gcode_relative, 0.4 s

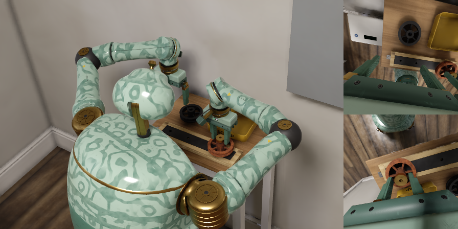R 465 27 87, -1 1 -100, -12 99 1, 42. L 476 262 152, 0 -1 -100, 12 -99 1, 110. Base. Camera -486 -813 1294, 50 57 -65, 69 -71 -9

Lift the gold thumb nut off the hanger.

T1 G91 G1 X0.0 Y0.2 Z0.2 A-0.2 B-0.1 C-48.1 S42.1
